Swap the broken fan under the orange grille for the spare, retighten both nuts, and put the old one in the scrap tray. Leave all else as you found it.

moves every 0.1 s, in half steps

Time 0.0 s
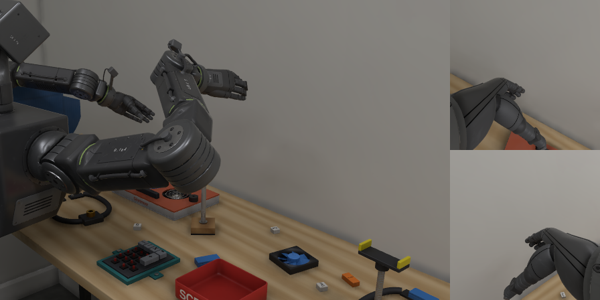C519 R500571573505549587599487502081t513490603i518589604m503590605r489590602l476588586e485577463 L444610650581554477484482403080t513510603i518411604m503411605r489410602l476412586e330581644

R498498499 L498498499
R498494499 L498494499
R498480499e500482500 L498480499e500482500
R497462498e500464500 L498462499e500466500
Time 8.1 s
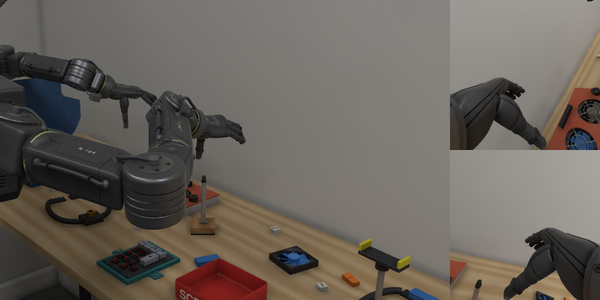C519 R497602553514586549581461545081t513490603i518589604m503590605r489590602l476588586e476584444 L445604622535591521414540470080t513510603i518411604m503411605r489410602l476412586e341572641

R453564568458456459500e535474571
R460554551461462462500e528474562
R469544537468468467500e521476553
R478534526474476473500e516480542
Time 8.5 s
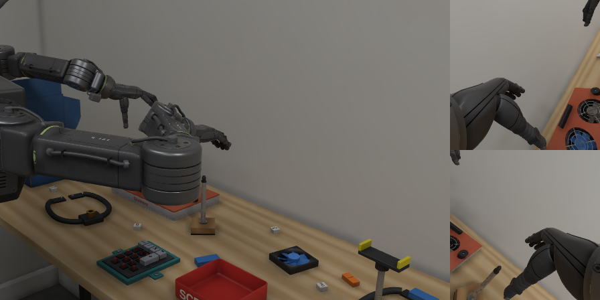C519 R491611562525591533559459569081t513490603i518589604m503590605r489590602l476588586e481580455 L445604622535591521414540470080t513510603i518411604m503411605r489410602l476412586e341572640

R485522516482482480500e510484529
R491512507490490488500e504488518
R495506502
hold
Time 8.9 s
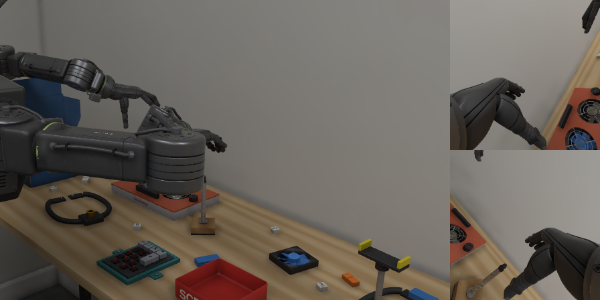C519 R490614563529591529552459575081t513490603i518589604m503590605r489590602l476588586e482577458 L445604622535591521414540470080t513510603i518411604m503411605r489410602l476412586e341572641

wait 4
R497498497
hold
hold
hold
R498498499
Lr500501500
Li501500500r500515501l500505502
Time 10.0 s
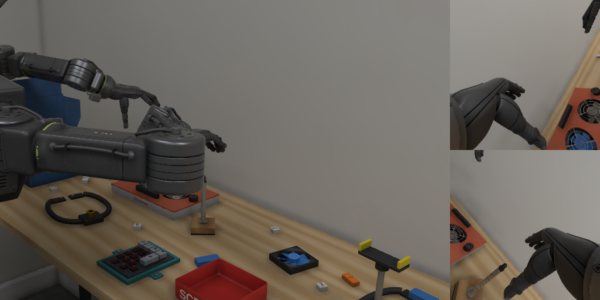C519 R490614563529591529552459575081t513490603i518589604m503590605r489590602l476588586e482577458 L445604622535591521414540470080t513510603i518411604m503411605r489410602l476412586e341572641

Li502500500m501500500r500540492l502528506
Lm502500500r502553468l506550491
Lr502539454l506548467
Ll502526462
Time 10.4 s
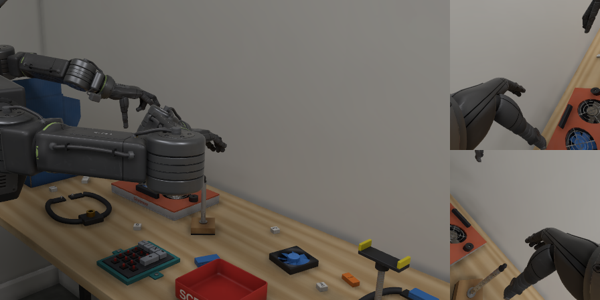C519 R490614563529591529552459575081t513490603i518589604m503590605r489590602l476588586e482577458 L445604622535591521414540470080t513510603i520411604m505411605r491465574l481462578e341572641

Ll501506475
Ll500498491
Lr500500498l501500496
Rr500499500 Ll500499498
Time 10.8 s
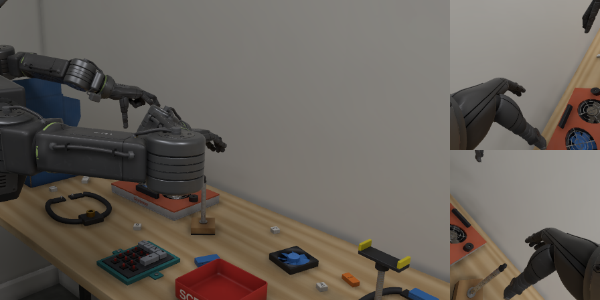C519 R490614563529591529552459575081t513490603i518589604m503590605r489590602l476588586e482577458 L445604622535591521414540470080t513511603i520411604m505411605r491467556l482467552e341572641

Ri501500500r500485501l500495502
Ri502500500m501500500r500459492l503472506 Ll500500499
Rm502500500r502447467l506450491
Rr502462457l506452467
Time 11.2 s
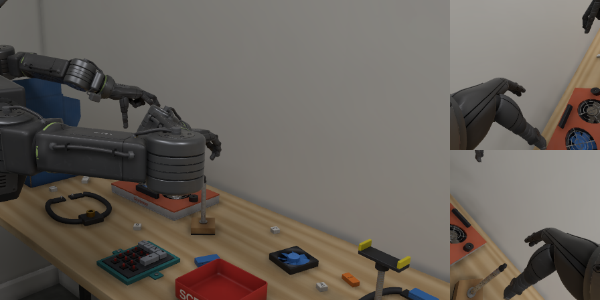C519 R490614563529591529552459575081t513490603i520589604m505590605r491540583l481548586e482577458 L445604622535591521414540470080t513511603i520411604m505411605r491467555l482467550e341572641

Rr502485463l502473462
Rl501495473
Rl500501492 Ll501500500
R498498499t500502501i500495501m500498500r500500498l501501496 L498500499t500498501i500505501m500502500
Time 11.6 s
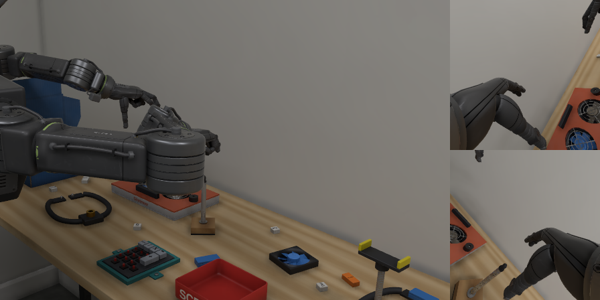C519 R490614563529591529552459575081t513489603i520589604m505590605r492534556l482532552e482577458 L445604622535591521414540470080t513511603i520411604m505411605r491467555l482467550e341572641

R496488511495494502500t500507501i500490501m500492500 L497508503499498502500t500493501i500510501m500508500
R492478527490488505500t500511501i500486501m500488500 L495520507496496505500t500489501i500514501m500512500
R487472546484480509500t500512501i500488500m500488500l500500499 L493536514492492510500t500488501i500512500m500512500
R483474562481476512500t500512500i500489500m500488500 L490548520489490513500t500488500i500511500m500512500
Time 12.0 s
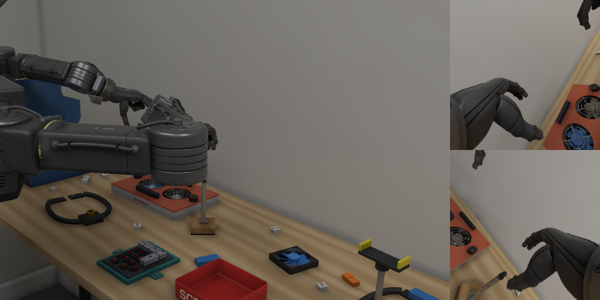C519 R489611568524594525547466581061t513501605i520573605m505577605r492534556l482533550e483575462 L444608623531593519413536466061t513499605i520427605m505423605r491467555l482467550e341573641

R482480572478472513500t500512500i500490500m500488500 L489560524488488515500t500488500i500510500m500512500
R481486578477470515500t500511500i500496500m500490500 L486566525487486517500t500489500i500504500m500507500
R481498580477468515500t500505500i500496500m500495500 L486570527487484517500t500495500i500504500m500505500
R479512580477468515500t500499500i500499500m500499500e500478596 L486572527487484518500t500501500i500501500m500501500
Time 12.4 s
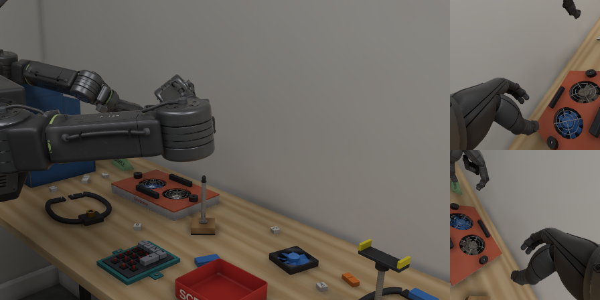C519 R485609581512598515534482592042t513512605i520566606m505566605r492534556l482533550e485569476 L442619628521597514413525457042t513488605i520434606m505433605r491467555l482467550e342576641

R481540574477470515500t500507499i500494499m500496499r500500499 L487574529487484518500t500493499i500506499m500505499r500499499l500500499e512516502
R481568568478472513500t500501500i500499500m500499500r500500499 L488574527485486518500t500499500i500501500m500502500r500499500e515512501
R486594555483478511500t500505500i500497500m500497500 L488570527485486518500t500494499i500503499m500504499
R489610541488482508500t500499500i500502500m500501500r500500501 L488568526487486517500t500501500i500498500m500499500
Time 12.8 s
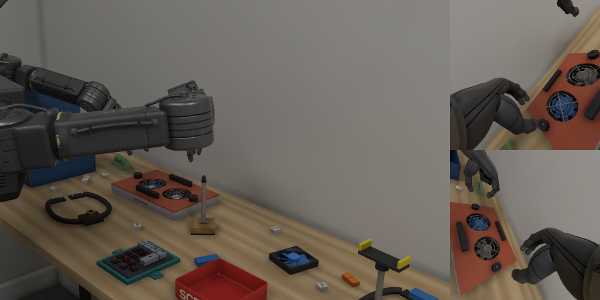C519 R482621592503600503520496598036t513515605i520563605m505564605r492534555l482533550e484570492 L439632633509599506415511448035t513484604i520437605m505436605r491466555l482467550e344578641

R492612527492488505500 L490558522490488515500
R494608517495492502500m500501500 L491550518491490514500l500500501
R494590511497494501500 L493538514492492510500
R495568507497496501500 L494530511493494508500t500501500
